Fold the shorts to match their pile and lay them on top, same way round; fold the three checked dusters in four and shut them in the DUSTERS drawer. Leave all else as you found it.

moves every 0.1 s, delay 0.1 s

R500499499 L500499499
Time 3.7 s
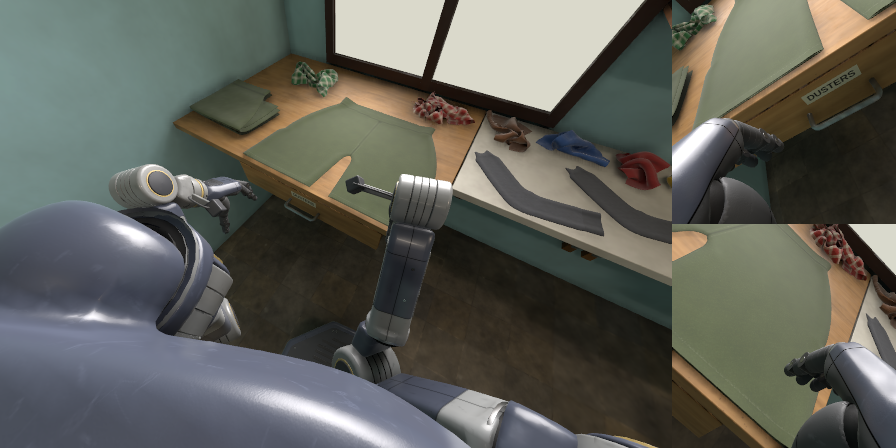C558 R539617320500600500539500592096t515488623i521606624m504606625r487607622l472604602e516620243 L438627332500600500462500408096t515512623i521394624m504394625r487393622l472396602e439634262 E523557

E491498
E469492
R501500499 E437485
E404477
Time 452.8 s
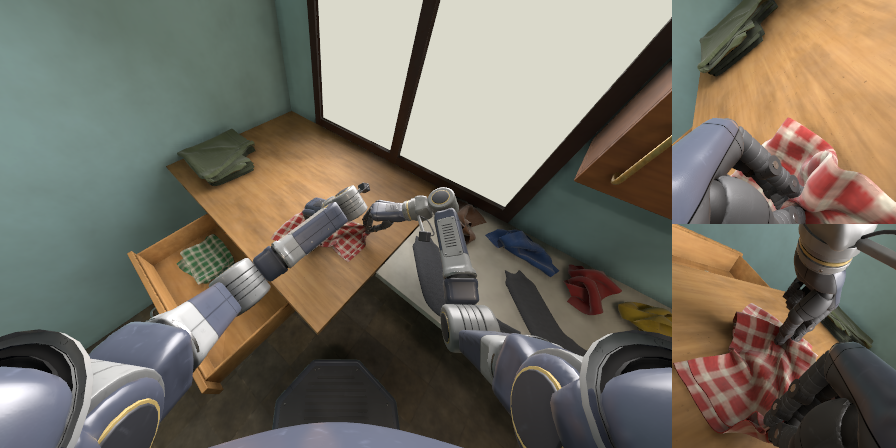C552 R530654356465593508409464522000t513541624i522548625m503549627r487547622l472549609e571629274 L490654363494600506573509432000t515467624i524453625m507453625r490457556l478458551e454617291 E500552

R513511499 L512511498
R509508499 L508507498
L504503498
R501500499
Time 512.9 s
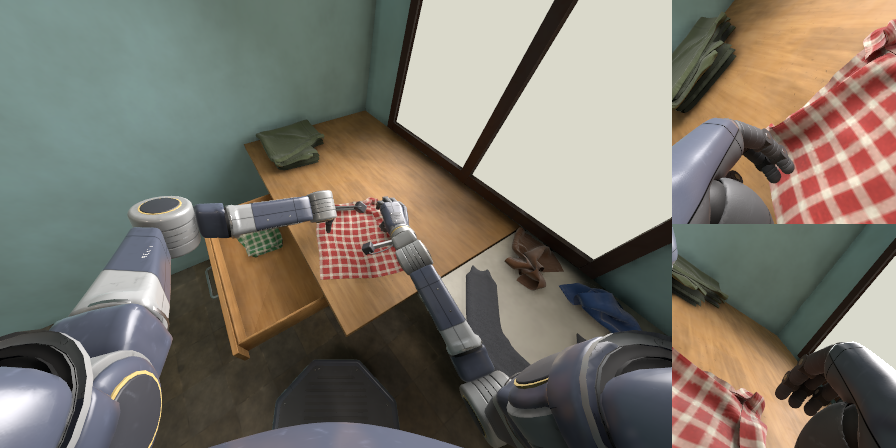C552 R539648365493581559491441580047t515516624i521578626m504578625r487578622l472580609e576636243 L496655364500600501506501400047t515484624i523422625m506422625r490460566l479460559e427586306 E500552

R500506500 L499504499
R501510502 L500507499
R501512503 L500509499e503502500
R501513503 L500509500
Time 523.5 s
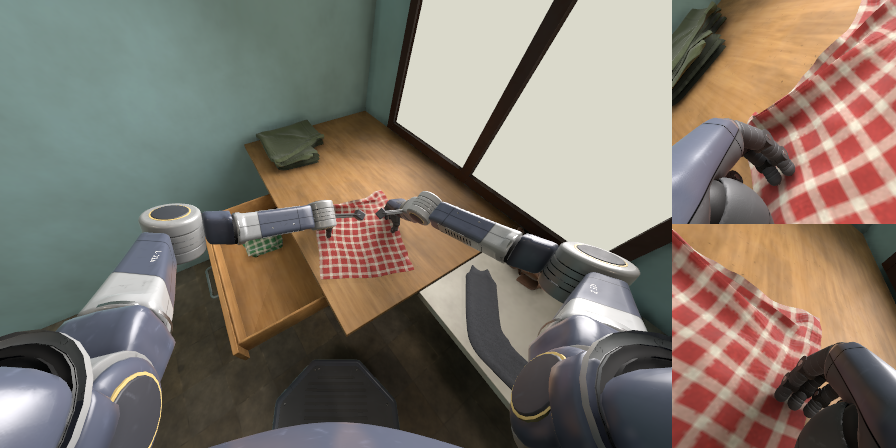C552 R551663371499600502485498599043t515516624i521574626m504574625r487575622l472576609e606593287 L496663365500600501506501400042t515482625i523425625m506426625r490460566l479460559e428590305 E500552

Ri500494500r500495500l500495500 L499502500t500495500i500504500m500505500
R500503499501500500500i500494500m500495500r500495500l500495500 Li500504500
Rt501505500i500494500m500495500r500495500l500495500 L499502500501500500500t501494499i500504500m500505500
Rt501505500i500494500m500495500r500495500l500495500 Lt501494499i500504500m500505500
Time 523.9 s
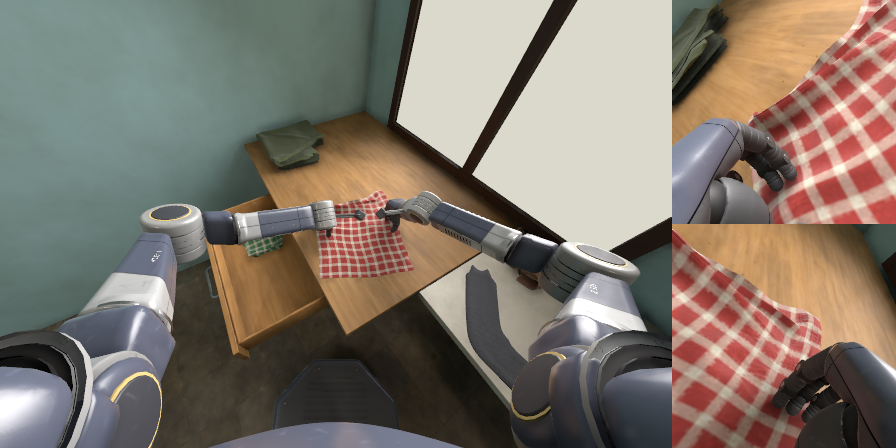C552 R551663371499600502485498599035t514518624i521567626m504569625r487569622l472571609e607593287 L496663365500600501506501400034t514480625i523430625m506431625r490460566l479460559e428590305 E500552

R500503500501500500500t501506500i500494500m500495500r500495500l500495500 Lt501494500i500504500
Rt501506500i500494500m500495500r500495500l500495500 L499502500501500500500i500504500m500505500
Rt500507500i500494500m500495500r500495500l500495500 Lt500496500i500504500m500505500
R500504499501500500500t500507500i500494500m500495500r500495500l500495500 Lt500494500i500504500m500505500
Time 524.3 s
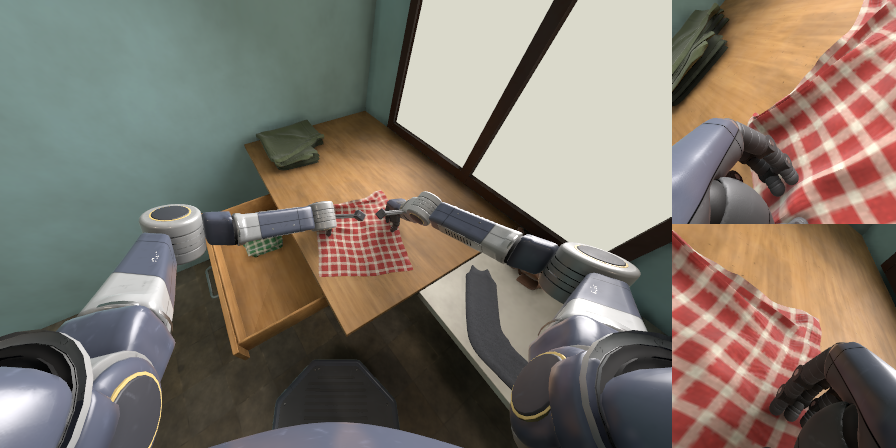C552 R551663371499600502485498599026t515520625i521560626m504563625r487563622l472564609e607593287 L496663365500600502506502400025t515475625i523435625m506436625r490460566l479460559e428590305 E500552

Rt500507500i500493500m500495500r500495500l500495500 Lt500494500i500504500m500505500
Rt501508500i500493500m500495500r500495500l500495500 Lt500494500i500504500m500505500
R501504500501500500500t501508500i500493499m500495500r500495500l500495500 L499502499501500500500t501493499i500504500m500505500
Rt501509499i500494498m500495500r500495500l500495500 Lt501493499i500504500m500505500
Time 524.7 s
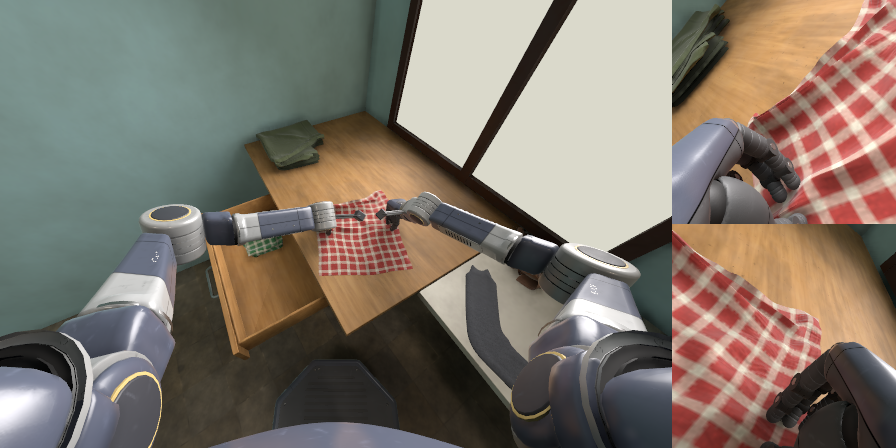C552 R551663371499600503485497599015t514525625i521553626m504557625r487557622l472558609e607593287 L496663365500600503506503400015t514472625i523439625m506443625r490460566l479460559e428590306 E500552

R500504499t500509499m500495500r500495500l500494500 Lt501493500i500504500m500505500
Rt500508500m500495500r500494500l500494500 L499502500i500504500m500505500
Rt500506500m500495500r500495500 Lt500495500i500504500m500505500
Rt501507500m500495500 Lt500493499i500505500m500505500
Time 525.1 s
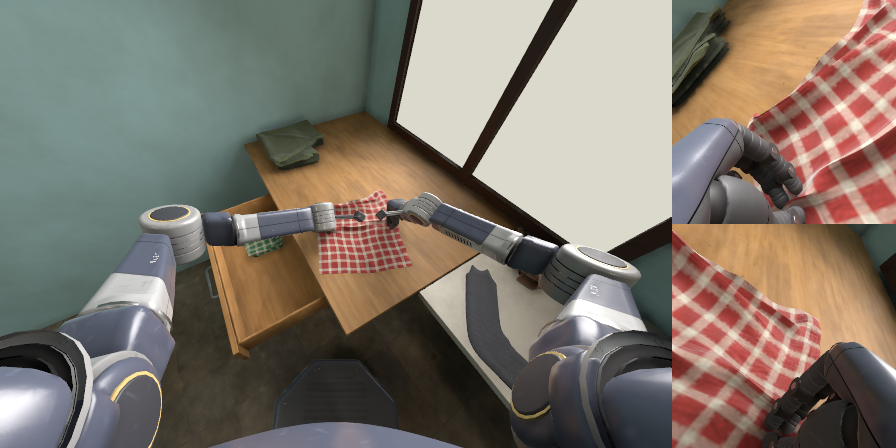C552 R551663371499600503485497599001t514533625i521547624m504552626r487550622l472552609e607593286 L496663365500600503506503400004t515466625i523444625m506449626r490460566l479460559e428590305 E500552

Rt502516495i500495498m500495497 Lt500493499i500505500
Rt504530487i499487494m500492495 Lt500493499i500505499
Rt505539479i497481490m501489493 Lt500497499i500506499m500501499
Rt506534481 Lt501483494i498507497m499508495r500500499l500500499
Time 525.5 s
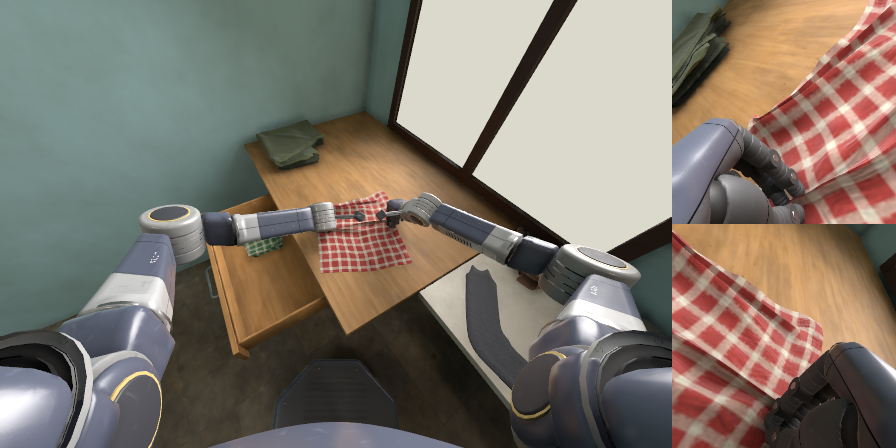C552 R551663371499600503485497599000t514540624i521548625m504547624r487547622l472549609e607593286 L496663365500600503506503400000t515464625i524448626m506451626r490460566l479460559e428590305 E500552

Lt503470487i496513494m498515491r500500497l500500497
Rt507530483m502492496 Lt505459479i494517491m497520488
Lr500500497
Lr500500497l501499498
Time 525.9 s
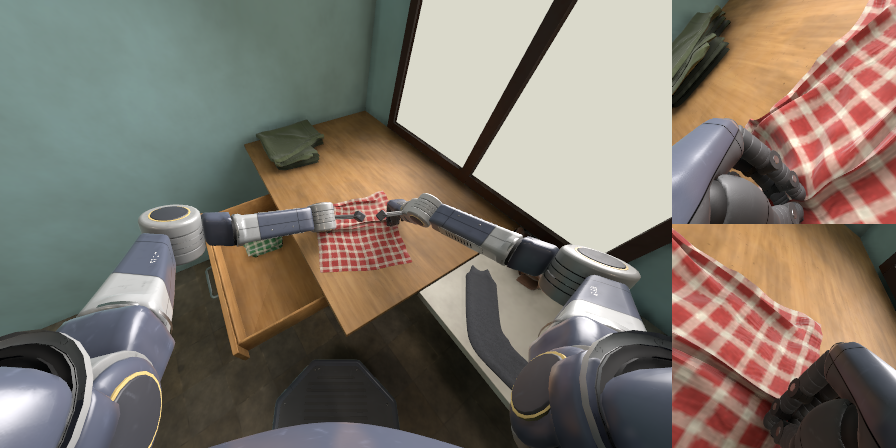C552 R551663371499600504485496599000t513544622i522547625m504546624r487547622l472549609e607593286 L496663365500600503506503400000t515462625i524451625m507452626r490460564l479460557e428590305 E500552

Ll501499498
Lr500500497l500499498
R499502499500500500500 Lr500500497l500500498
R499501499 Li494517492l500500498
R499498499 L500499499r500499497l500500498
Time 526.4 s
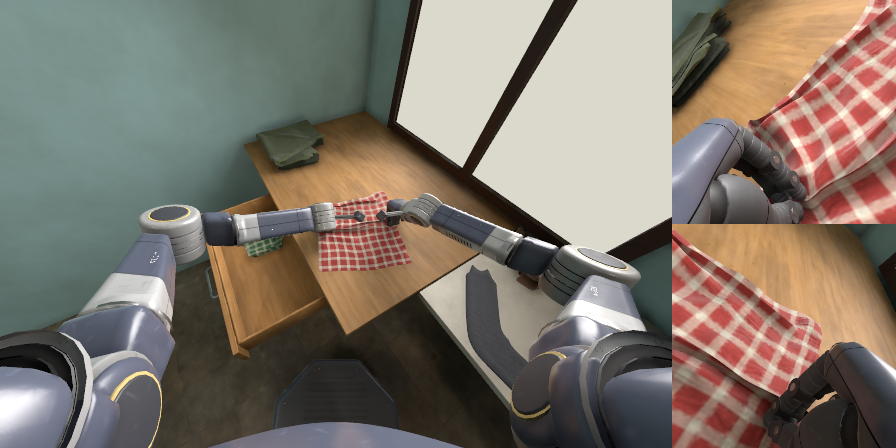C552 R551663371499600504485496599000t515544622i522548625m507546624r487547622l472549609e607594286 L496663365500600504506504400000t515462625i524451625m507452626r490460560l479459554e428590305 E500552

R500495499 L499495499l500499498
R500489499501500500500 L499490499501500500500t506460478i495518491m497519487e499493502
R499485498502500500500 L500485498502500500500i495518491r500499499l500499499e498492502
R500484498 L500484498e498493502
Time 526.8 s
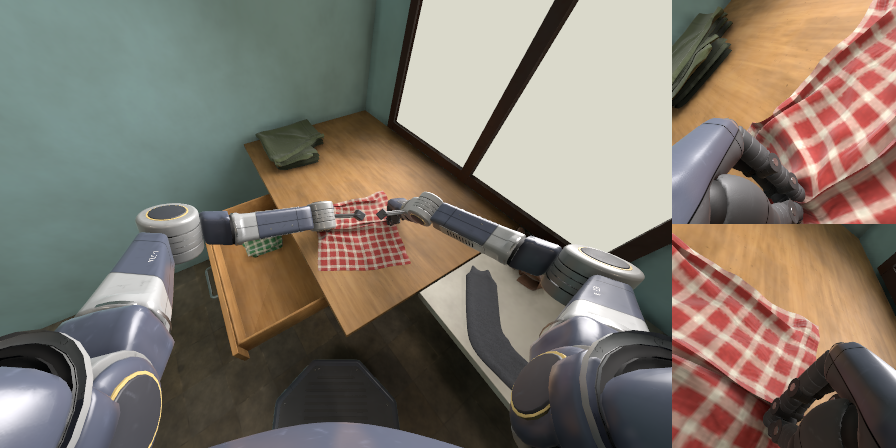C552 R551661370499600504485496599000t515544622i522548625m507547625r487547622l472549609e608593285 L496661364500600504506504400000t514462625i523451625m507452626r490459557l478459552e427589305 E500552

R500485499501500500500 L499485499501500500500r499499499e498493502
R499485500501500500500 L499486500501500500500r499499499
R499486499501500500500t504529484i497483491m498494495r500504500l500504500 L499487499501500500500
R500489499t503525487i497486493m497496497 L499489499501500500500r500499499
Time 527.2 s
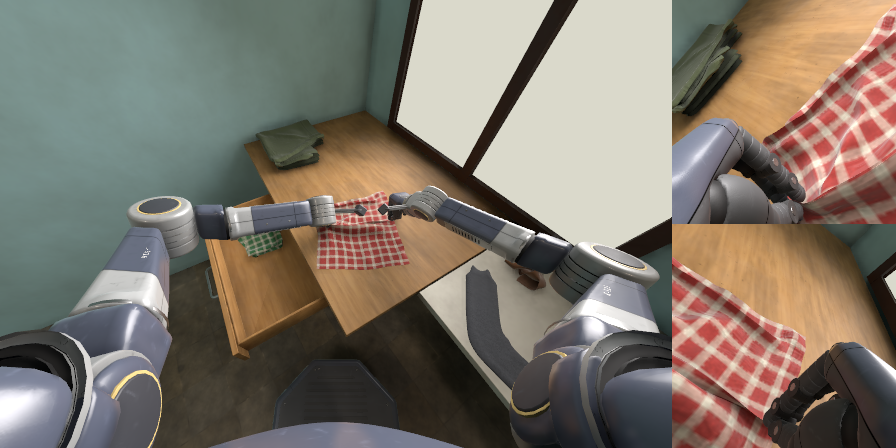C552 R551655370499600506485494599000t515544622i522548625m507547625r487547622l472549609e609590285 L496654364500600506506506400000t514462625i523451625m506452626r490458556l478458551e426586306 E500552

R500492499t502518491i498490495m497498498l500503500 L500492499
Rt501508495i500493497m498500499
Rt501499499i500498499m499502500 Lr500499500
Rt500495500i500501500m499503501
